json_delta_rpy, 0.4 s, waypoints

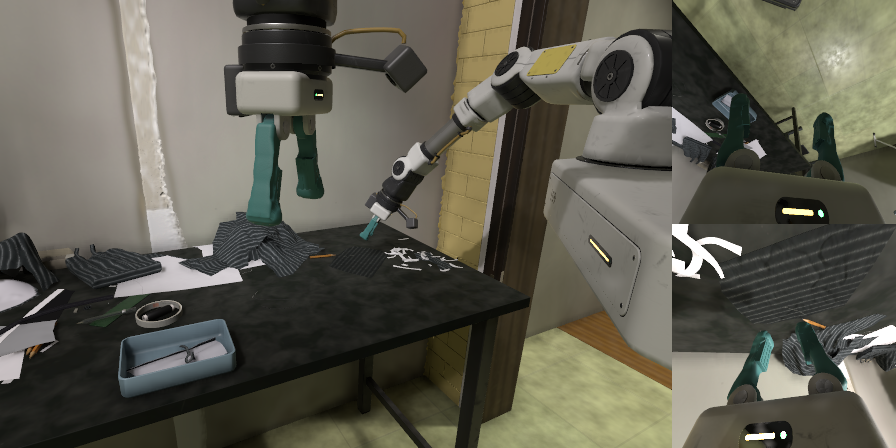R 492 -531 72, 49 -2 -87, 6 100 0, 26. L 400 152 331, 0 0 -100, 0 100 0, 72. Camera 270 434 405, 29 -91 -30, -95 -31 2

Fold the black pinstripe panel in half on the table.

{"right": {"position": {"x": -12.1, "y": -43.6, "z": -25.4}, "rotation": {"roll": -0.2, "pitch": -0.1, "yaw": -0.2}}, "left": {"position": {"x": 0.3, "y": 0.4, "z": -0.2}}}
